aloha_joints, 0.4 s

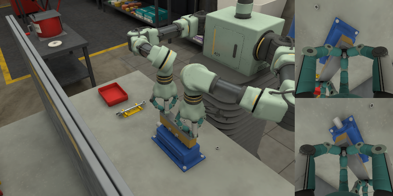R joints 91 8 -83 92 -130 120 103, 469 35 157, 0 0 -100, -51 86 0, 14, tips 0 -16 132, 13 7 132, -12 6 131. L joints 92 41 -84 110 -126 118 90, 467 185 158, 0 0 -100, 50 87 0, 14, tips 0 16 132, 13 -7 132, -13 -6 132. Torso joints 324. Base. Camera 893 621 777, -40 -69 -60, -83 55 -7
[1.611, 0.711, -1.468, 1.915, -2.201, 2.067, 1.563, 0.10, 0.000, 0.016, 0.132, 0.013, -0.007, 0.132, -0.013, -0.006, 0.132, 1.591, 0.137, -1.445, 1.605, -2.270, 2.101, 1.791, 0.10, 0.000, -0.016, 0.132, 0.013, 0.007, 0.132, -0.012, 0.006, 0.131, 0.324, 0.000, 0.000, 0.000]

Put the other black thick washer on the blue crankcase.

[1.610, 0.711, -1.468, 1.915, -2.201, 2.066, 1.564, 0.14, 0.000, 0.020, 0.132, 0.016, -0.009, 0.132, -0.016, -0.008, 0.132, 1.590, 0.137, -1.444, 1.608, -2.270, 2.101, 1.794, 0.15, 0.000, -0.020, 0.132, 0.017, 0.009, 0.132, -0.016, 0.008, 0.132, 0.324, 0.000, 0.000, 0.000]
